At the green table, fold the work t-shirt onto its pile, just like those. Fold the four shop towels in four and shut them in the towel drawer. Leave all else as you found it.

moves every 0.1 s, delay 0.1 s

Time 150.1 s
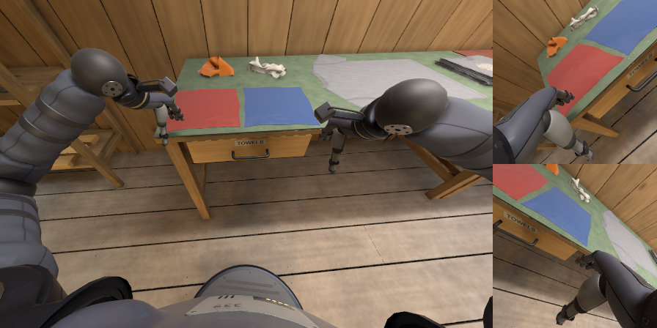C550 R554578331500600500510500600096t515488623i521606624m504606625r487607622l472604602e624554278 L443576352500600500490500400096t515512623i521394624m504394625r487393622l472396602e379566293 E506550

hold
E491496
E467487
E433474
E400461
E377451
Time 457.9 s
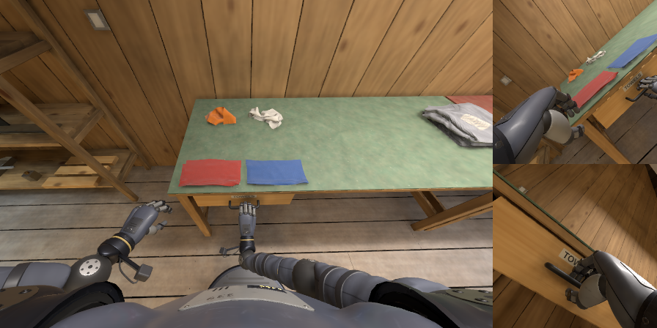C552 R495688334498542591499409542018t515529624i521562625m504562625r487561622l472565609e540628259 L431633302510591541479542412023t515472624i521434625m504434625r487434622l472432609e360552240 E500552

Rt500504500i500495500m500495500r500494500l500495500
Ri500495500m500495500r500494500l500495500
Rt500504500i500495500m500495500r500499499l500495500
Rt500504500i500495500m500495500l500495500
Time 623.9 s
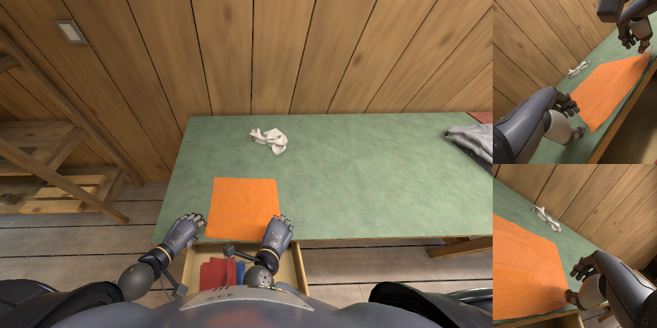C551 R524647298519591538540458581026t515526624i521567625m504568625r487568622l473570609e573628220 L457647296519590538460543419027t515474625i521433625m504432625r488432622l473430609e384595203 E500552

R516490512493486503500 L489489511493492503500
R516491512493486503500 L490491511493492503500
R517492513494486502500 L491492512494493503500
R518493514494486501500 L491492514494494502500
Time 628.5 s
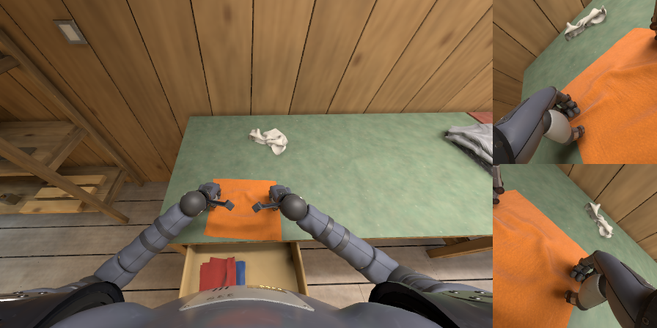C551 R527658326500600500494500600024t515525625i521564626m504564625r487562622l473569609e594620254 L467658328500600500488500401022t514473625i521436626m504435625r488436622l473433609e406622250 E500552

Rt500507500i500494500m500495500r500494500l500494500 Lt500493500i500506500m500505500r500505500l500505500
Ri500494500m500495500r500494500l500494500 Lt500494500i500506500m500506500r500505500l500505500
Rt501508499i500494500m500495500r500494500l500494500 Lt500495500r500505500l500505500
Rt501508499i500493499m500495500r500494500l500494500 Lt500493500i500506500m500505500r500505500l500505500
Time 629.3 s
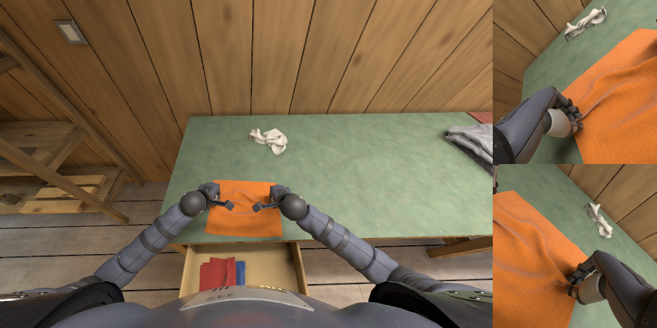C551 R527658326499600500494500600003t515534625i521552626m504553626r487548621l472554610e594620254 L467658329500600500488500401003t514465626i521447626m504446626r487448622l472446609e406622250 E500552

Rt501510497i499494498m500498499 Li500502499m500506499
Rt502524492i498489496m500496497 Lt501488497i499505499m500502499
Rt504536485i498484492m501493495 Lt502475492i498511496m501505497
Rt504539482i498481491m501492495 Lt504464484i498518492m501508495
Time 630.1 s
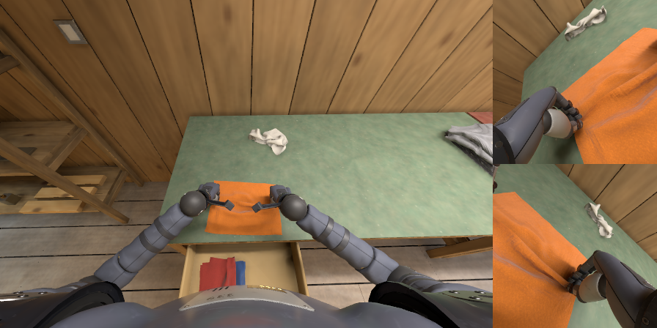C551 R526658326499600500494500600000t515538625i521552626m505550625r487547621l472549610e594620254 L467658329500600500488500401000t515462625i520449626m504449625r487453622l472451609e405622249 E500552

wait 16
Lt504465482
hold
hold
hold
R501497502 L499496501
R501490503 L499490502
R500481504 L499481503
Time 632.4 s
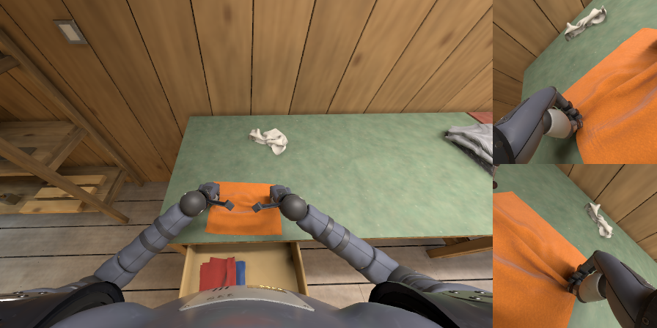C551 R527657326500600500494500600000t515539624i521552626m505550625r487547621l472549610e594620255 L467656328500600500488500401000t515462625i520449626m505449625r487453622l472451609e405622250 E500552

R499475504e500497513 L499476502e497497512
R499475503 L499475502
R499479503 L500479502
R499484503 L500484502
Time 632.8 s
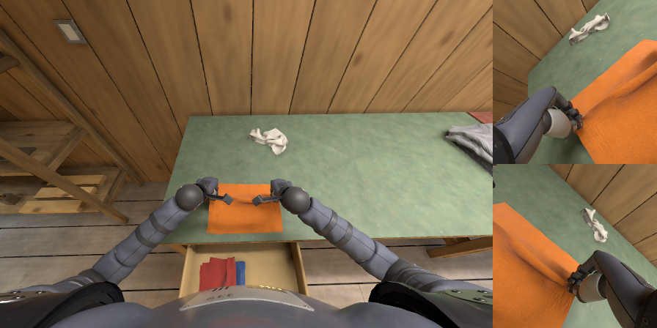C552 R526647327500600500494500600000t514539624i521552626m505550625r487547621l472549610e593619260 L466647329500600500488500401000t515462625i520449626m505449625r487453622l472451609e405621254 E500552

R500489503 L500489501
R500495501 L500494500
L500498500
hold
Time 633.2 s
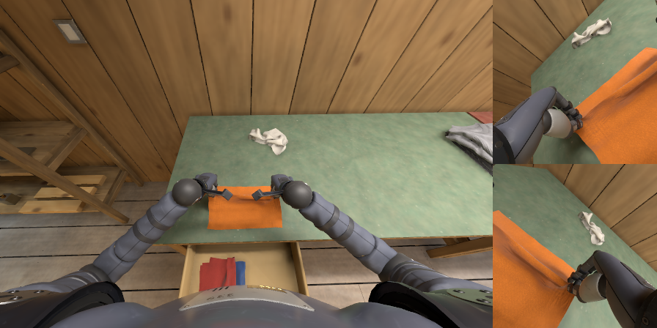C552 R526643328500600500494500600000t514539624i521552626m505550625r487547621l472549610e593619261 L466643330500600500488500401000t515462625i520449626m505449625r487453622l472451609e405621256 E500552

R500500500
R500498500 L500499501
R499492503 L499493502
R497485506501499500500 L497485504501499500500
R494477510502497500500 L494476507502499500500
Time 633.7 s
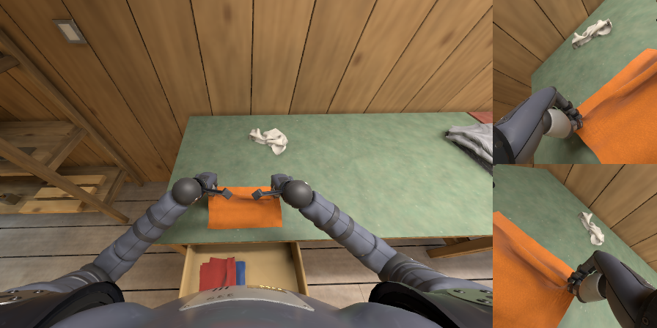C551 R526642329500600500494500600000t514539624i521552626m505550625r487547621l472549610e592619262 L466642330500600500488500401000t515462625i520449626m505449625r487453622l472451609e405621257 E500552

R491472512503497500500 L491471509503499500500
R487470514504497500500 L487470511504499499500
R484471514505498500500 L484472511505499499500
R481474515506498501500 L480475512506499500500
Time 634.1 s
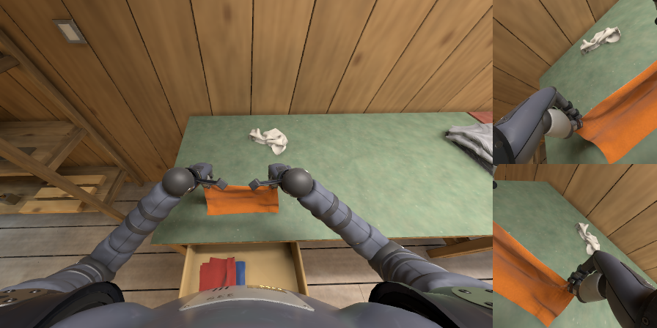C552 R522631333500600504490496599000t514539624i521552626m505550625r487547621l472549610e588618270 L463631334501600504490504401000t515462625i520449626m505449625r487453622l472451609e404619261 E500552

R478477515507499501500 L478477512507499500500
R475480514508499501500e481496520 L475479512508499499500
R473482513509499501500 L473482511508499499500
R471486512509499501500 L470487511509499499500
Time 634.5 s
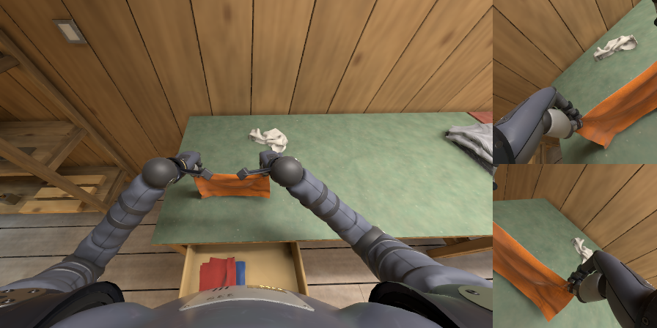C552 R513621340498599514488486598000t514539624i521552626m505550625r487547621l472549610e580617279 L453620339501599514491514401000t515462625i520449626m505449625r487453622l472451609e397615261 E500552

R469490511510500501500 L469491510510500499500
R467494510511499502500 L467494509511500500500m500509496
R467497508511499502500 L466497507511500499500
R470499506510499502500 L468499505510500499500e479485469
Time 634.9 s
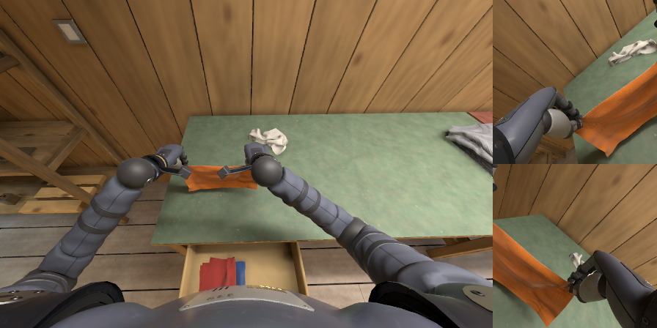C552 R498616346496595530487470594000t514539624i521552626m505550625r487547621l472549610e569617284 L439616345502595530492530405000t515462625i520449626m504450625r487453622l472451609e386608249 E500552

R473500504509499501500 L473500504509500500500e484487473
R479500503507499501500 L480500503507499500500e490491480
R486500502505499501500 L486500502505499500500e494495485
R494500501 L493500501503500500500e497498492
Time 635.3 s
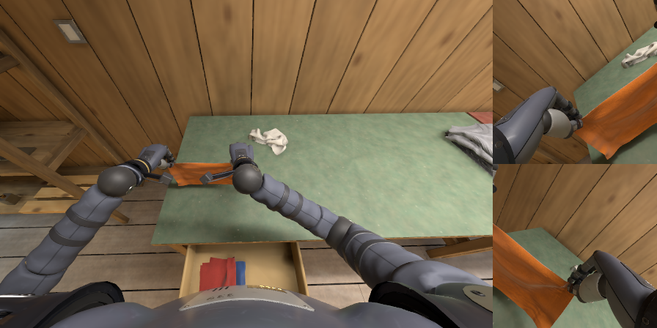C551 R489616348495592540486460591000t514539624i521552626m505550625r487547621l472549610e564618284 L429616347503592540493540409000t515462625i520449626m503450625r487453622l472451609e381605242 E500552

L498500500
hold
R500500500
hold
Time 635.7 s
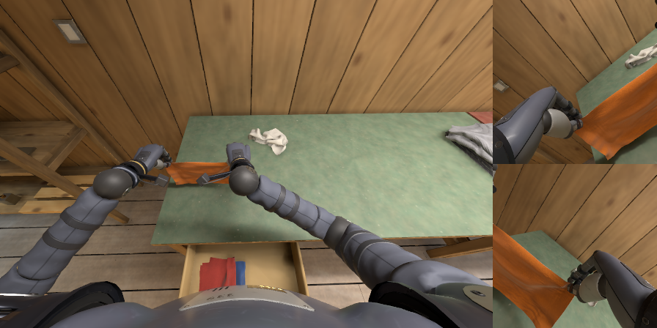C552 R487615349494591542486458590000t514539624i521552626m505550625r487547621l472549610e563618284 L427615347503590542492543410000t515462625i520449626m503450625r487453622l472451609e380604240 E500552

hold
hold
hold
hold
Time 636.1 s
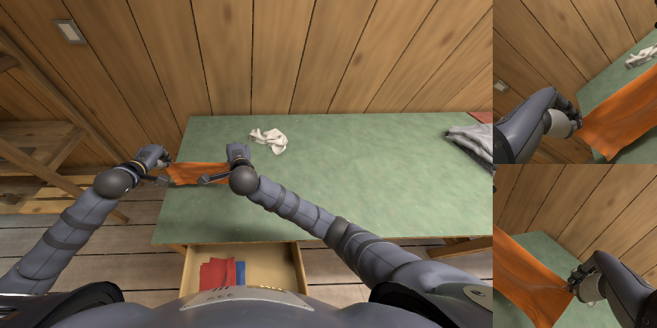C552 R487615349494591542486458590000t514539624i521552626m505550625r487547621l472549610e563618284 L427615347503591542493543410000t515462625i520449626m503450625r487453622l472451609e380604240 E500552

hold
hold
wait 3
R501506497501500500500 L500506497
R501512494502499500500 L500513494502500499500
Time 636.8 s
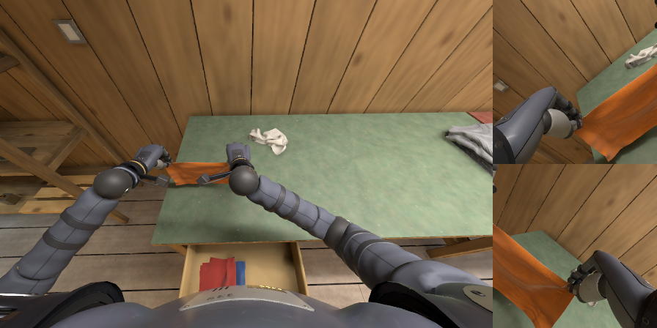C552 R487616349494591542486458590000t514539624i521552626m505550625r487547621l472549610e563618284 L427615347503591542493543410000t515462625i520449626m503450625r487453622l472451609e380604240 E500552

R500519490503498501500e512506488 L500519490503500499500
R501522486503498501500e514507485 L501522486503500500500
R501523483504498501500e513507482 L501523484504500500500
R501522482504498501500 L501522482504500500500
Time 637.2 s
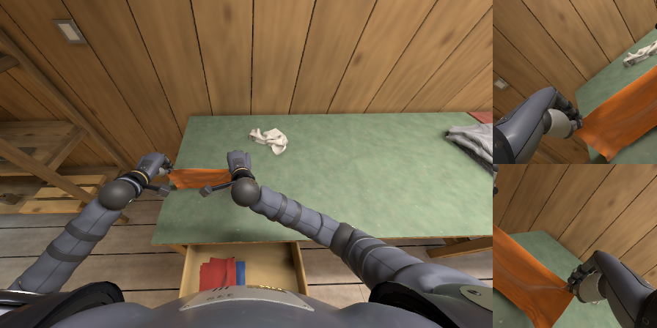C552 R487624344492589545485454587000t514539624i521552626m505550625r487547621l472549610e569621277 L427624343504589546493546411000t515462625i520449626m503450625r487453622l472451609e384607228 E500552

R501520480503498501500 L500520479504500500500
R501518478503498500500 L500517478503500500500
R501516477503498500500 L501516477503500500500
R501516477503498501500 L501516477503500500500
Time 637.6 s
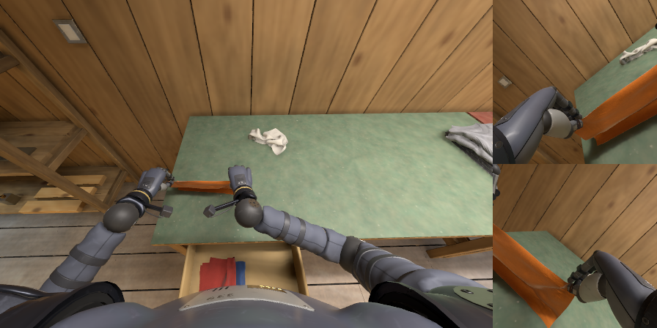C552 R487631337490586549483450585000t514539624i521552626m505550625r487547621l472549610e572623271 L427631335504587550493550414000t515462625i520449626m503450625r487453622l472451609e389608218 E500552

R501517477503498501500e511504483 L501517477503500500500
R501517477503498501500e511503484 L501518477503499500500
R501518477503498501500e510503483 L501518477503499499500
R501517477503498501500e509502483 L501517477503500499500
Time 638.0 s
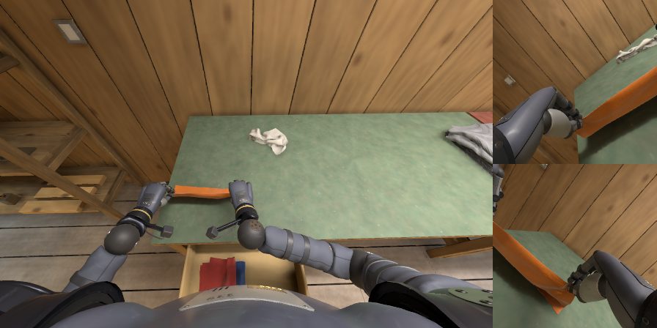C552 R487639326487584553481445581000t514539624i521552626m505550625r487547621l472549610e577625261 L428639324504584554494555416000t515462625i520449626m503450625r487453622l472451609e399609200 E500552

R501517477503498500500 L500517478503500500500
R501517478503498500500 L500518477503500500500
R501517478503498501500 L501517477503500500500
R501516477503498501500 L501516477503500500500
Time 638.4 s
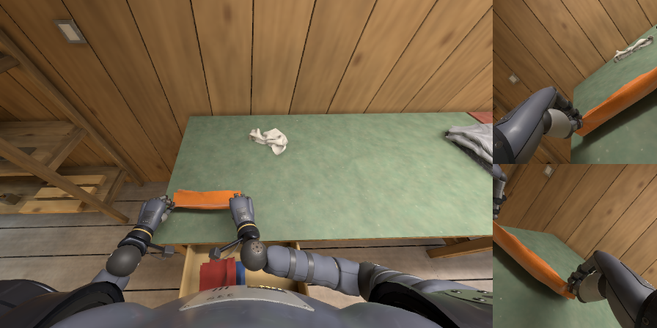C552 R488645318485581556479442579000t514539624i521552626m505550625r487547621l472549610e580626256 L428645316504582558494558419000t515462625i520449626m503450625r487453622l472451609e407607192 E500552

R501516476 L501515477503500500500
R501515476502499500500e504501488 L500515476502500500500
R501512478 L500512478
R501509481 L501509481
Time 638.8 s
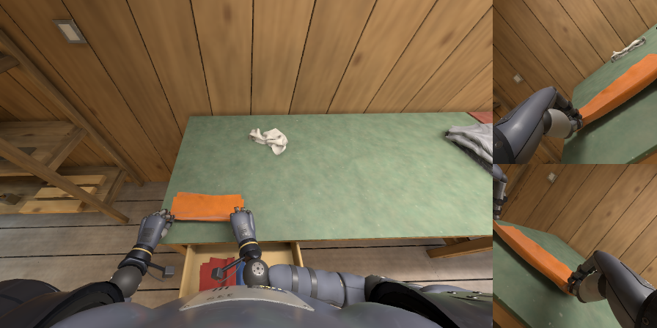C551 R488652306483579559478439576000t514539624i521552626m505550625r487547621l472549610e582626248 L428653305504579561494561421000t515462625i520449626m503450625r487453622l472451609e418603181 E500552

R500506485 L501506485
R500504489 L500504489
hold
R500500499
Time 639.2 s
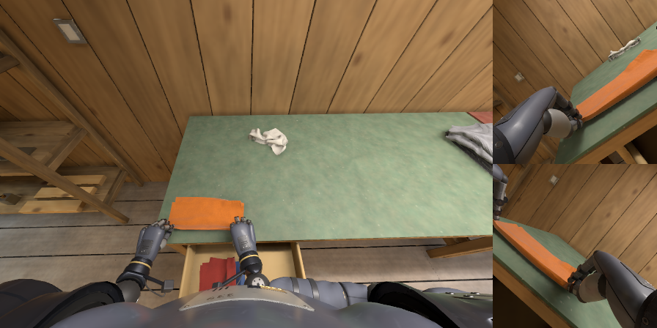C551 R488655301483579559478439576000t514539624i521552626m505550625r487547621l472549610e583627245 L428655299504579561494561421000t515462625i520449626m503450625r487453622l472451609e420601178 E500552

hold
R500500500 L500500500
hold
L500500500501500500500t504465483
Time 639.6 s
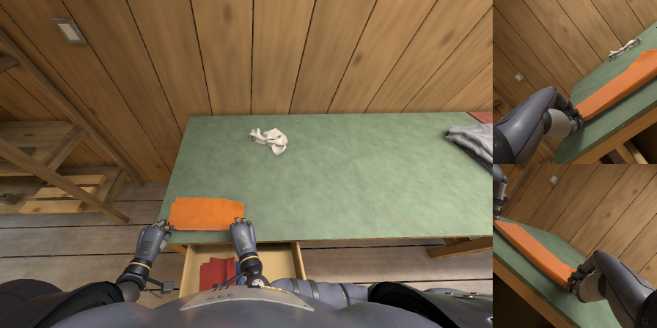C552 R488655300483579559478439576000t514539624i521552626m505550625r487547621l472549610e583627245 L428655299504579561494561421000t515462625i520449626m503450625r487453622l472451609e420601178 E500552

Rt503524489i499486494m500497497r500504501l499504500 L500500499t503475488i500512494m501503497r500496500l499496500
R500499499t502505497i500501498m500508500r500511501l499510500 L500499499t501494496i501497499m501492499r500488500l499489501
Rt501491500i500512500m500514501r499519502l499516501 L500498499t499508500i500487500m501489500r500484500l500482501
R500499498t501488500i501514500m500514501r500514500l500512500 L500498498t499512500i499488499m500487500r500489500l501488500
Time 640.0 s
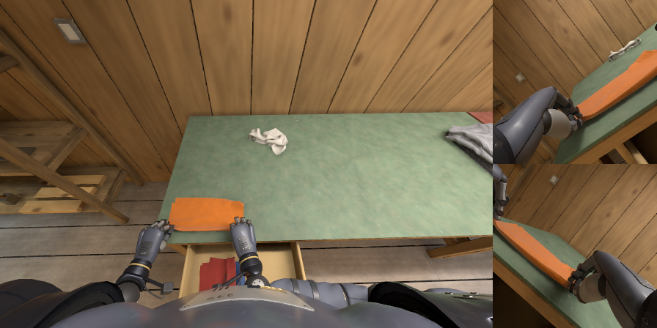C552 R488655300483579559478439576000t515540623i520554626m504554624r487554622l472555610e583627245 L428654299504579562494562422000t516461623i522446626m504445624r487446622l471444610e421601178 E500552

R500499498t500486501i501513499r501508499 Lt499514501i499487499m500489501r500491500
R500498498t500494500i500505499l501505499 L500499498t500506501i500495500m500495501l501497499
R500499499i500500499m500501500 Lr500497500
Rt500501500r500501500 Lt500499500
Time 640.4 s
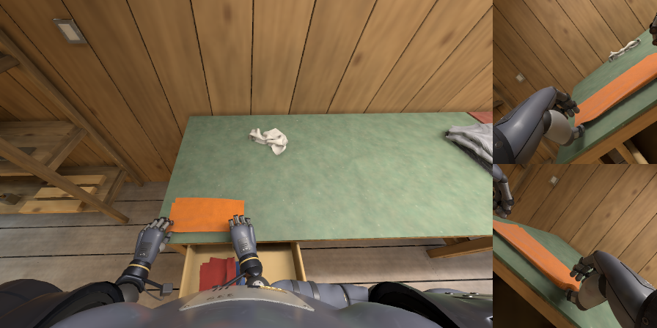C552 R488654300483579559478439576024t515527624i521567625m504566625r488565621l472566609e583627244 L428654298504579562494562422024t515473624i521434625m504434625r487434622l472434609e421600177 E500552

Ri500499501 Ll500499500
hold
R500500498 L501500499
R501498490500499500500 L501498490499501500500
R503494483499498500500 L501494482498503500500
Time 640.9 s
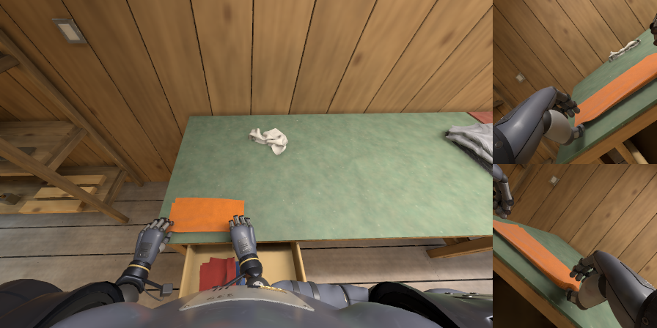C552 R488654299483579559478439576023t515528624i521566626m504566625r488566621l472568609e583627244 L428654297505579562494562422023t515472624i521434625m504434625r487434622l473433609e421600177 E500552

R510485486496496499500 L501484486496507500500
R518476496493494498500e526488508 L503476496493510501500
R526475509491493497500e534482517 L507475509490511502500
R529479517490494496500e534480520 L509480516490510502500
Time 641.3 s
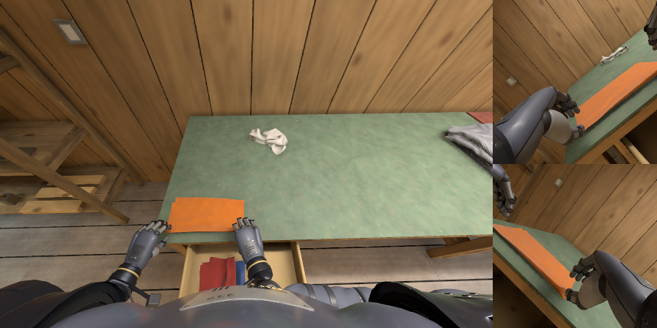C551 R495646296481584550470446579022t515528624i521565626m504566625r488566621l472568609e593622246 L430646294511585552483553417023t515472624i521434625m504435625r487434622l473433609e403588178 E500552

R520488512 L507488512494507501500
R508495504498499499500
L501499499
hold
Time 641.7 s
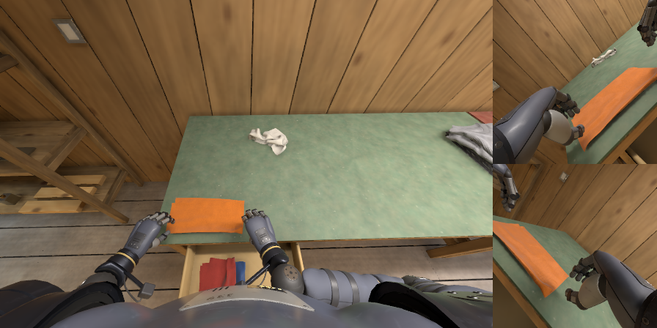C552 R500643298481588545466452581022t515528624i521565626m504566625r488566621l472568609e599618248 L432643296513587547477549416023t515472624i521434625m504435625r487434622l473433609e392586184 E500552

R502500502500500500500t500495501i500505500m500504500r500505500l500504500 L501499503499500500500t500505500i500496500m500495500r500495500l500495500
R513496514496499499500t500494501i500506500m500505500r500506500l500506500 L506496515496503501500t500506500i500494500m500494500r500494500l500494500
R524492526493498497500t500495500l500505500 L512492527493506502500i500495500
R529491534493497497500 L515491534493506503500
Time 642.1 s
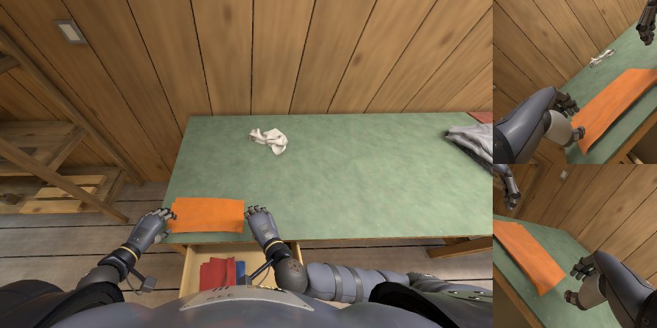C551 R504642302482589542465455582031t515524625i521570626m504570625r488571622l472573609e601617251 L434642300514589543474546415032t515476624i521430625m504430625r487429622l472428609e389586188 E500552

R530492536493497497500e528469527 L515492536493505503500l500499500
R530493536494498497500e525468525 L516492535494505502500
R529493536495499497500e522469520 L516493535494505502500
R528494535495500498500e519470515 L516494534495504502500
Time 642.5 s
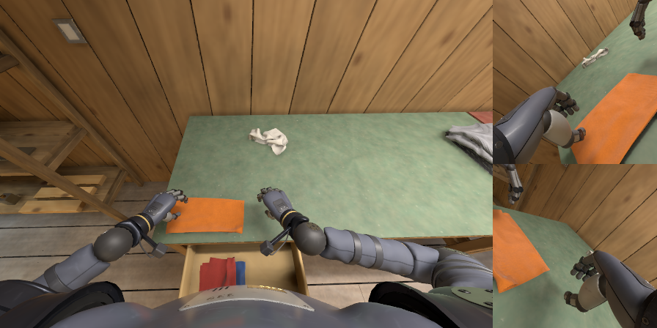C552 R518638318486594532460465585033t515523624i521571626m504571625r488572622l472574609e614601263 L441638316513594532465534413034t515478624i521429625m504429626r487428622l472426609e373590221 E500552

R528494535496500499500e518471512 L516493534497503502500
R529494535497500499500 L517493533498502501500
R530494534498500499500 L518492532498502500500
R529493535498500499500 L519492532498502500500
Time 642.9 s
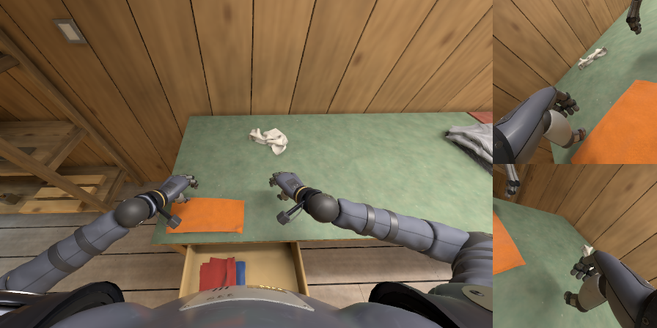C552 R529636331487595527459470586033t515522624i521571626m504571625r488572622l472574609e620592266 L447636328512595527462530413034t515478624i521429625m504429626r487428622l472426609e374595235 E500552

R529494535498500499500 L519493531498502501500
R528494535498501499500 L520494531
R528495535 L520494530499501501500
R528495535499502499500 L521494530499501501500
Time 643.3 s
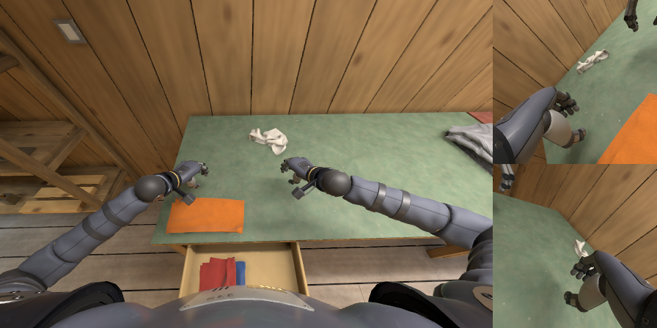C552 R541634346489596524459473587033t515522624i521571626m504571625r488572622l472574609e624583269 L456634341511596524459527413034t515478624i521429625m504429626r487428622l472426609e381603251 E500552

R528495536499502499500 L521494529499502500500
R528495536499502500500 L521495529499501500500
R527496535499502500500e499487512 L521495529
R524497532499502499500 L520496526500500500500
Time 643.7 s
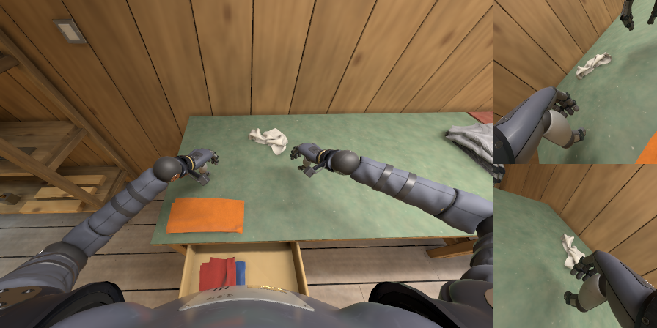C552 R553632361490597523462475589033t515522624i521571626m504571625r488572622l472574609e624578272 L465632354511597522457524413034t515478624i521429625m504429626r487428622l472426609e391608266 E500552

R520496528500502499500 L517497522500501500500
R515497521500502500500 L513498516
R510498515500502500500 L509498511
R505500507 L505499505
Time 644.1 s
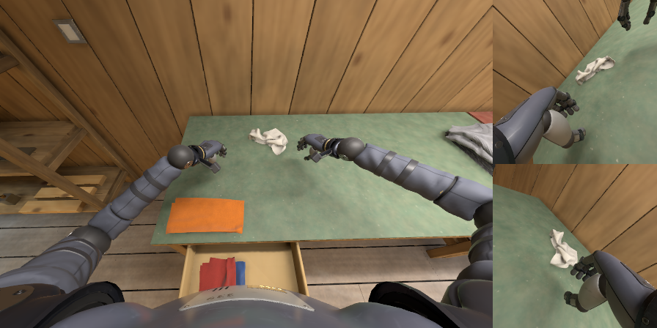C552 R561631372491597522464476590034t515522624i521571626m504571625r488572622l472574609e623575277 L471631362511597521456524413034t515478624i521429625m504429626r487428622l472426609e399609275 E500552

hold
hold
R500499500
hold
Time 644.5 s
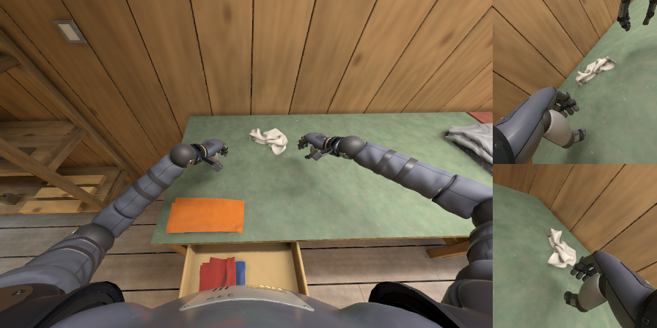C552 R562631373491597522464476590034t515522624i521571626m504571625r488572622l472574609e623575278 L472631363511597522456524413034t515478624i521429625m504429626r487428622l472426609e401610277 E500552

R497502504499497500500
R493504507498493499500
R488505511498489499500
R485507514497487498500
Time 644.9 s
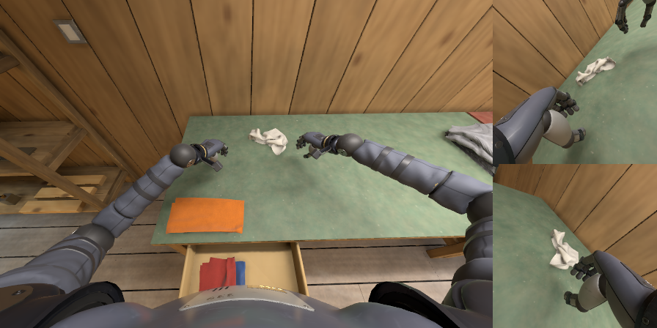C551 R560632375491598520458478588034t515522624i521571626m504571625r488572622l472574609e622574280 L472631363511597522457524413034t515478624i521429625m504429626r487428622l472426609e401610277 E500552

R484509516497486498500
R484511516497486498500
R484512516497485498500
R484512516497485497500
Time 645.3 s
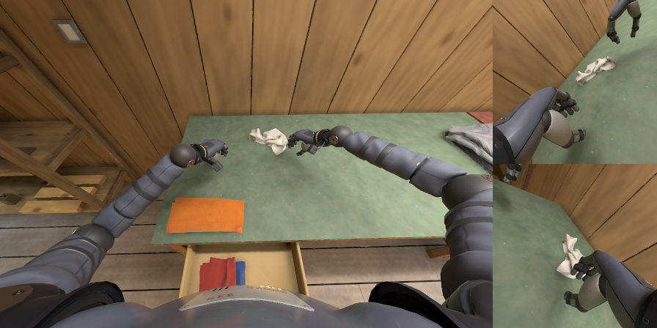C552 R553636381490599513441483579034t515522624i521571626m504571625r488572622l472574609e615574290 L472631363511597522457524413034t515478624i521429625m504429626r487428622l472426609e401610277 E500552

R484512517498486497500
R484513517498486497500
R484515516497486497500
R485516515498487497500
